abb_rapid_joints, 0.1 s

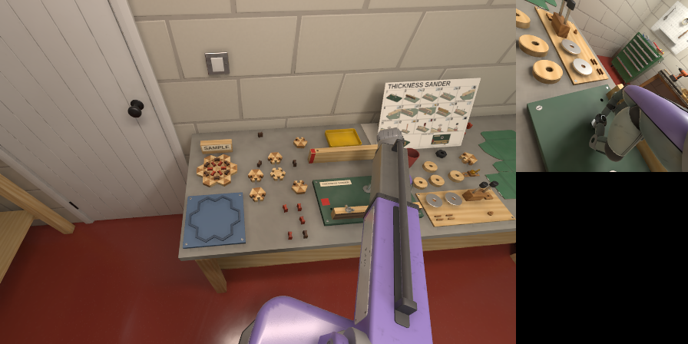R joints 3 80 225 -31 -101 122, 690 -137 37, 0 1 -100, -58 -81 0, 1, tips 18 32 104, 19 62 105, 7 33 70, -8 28 65, -17 31 57. Torso joints 699. Base. Camera 26 196 831, 57 20 -80, 33 -94 0
MoveAbsJ [3.3,80.2,224.6,-30.8,-100.5,122.0], vmax, fine, tool0;
g_MoveTo 0.8;
Set_thumb [18.1,31.7,103.9];
Set_index [18.6,62.3,104.5];
Set_middle [6.5,32.7,70.4];
Set_ring [-7.7,28.0,64.6];
Set_little [-16.9,30.6,56.7];
Set_torso [699.1];
Set_base [0.0,0.0,0.0];

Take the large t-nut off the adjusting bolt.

MoveAbsJ [2.4,79.2,171.0,-36.9,-84.5,101.2], vmax, fine, tool0;
g_MoveTo 0.2;
Set_thumb [17.8,33.7,102.4];
Set_index [19.4,56.8,102.0];
Set_middle [6.5,32.7,72.4];
Set_ring [-8.7,29.0,63.6];
Set_little [-15.9,30.6,58.7];
Set_base [-0.1,0.0,0.0];
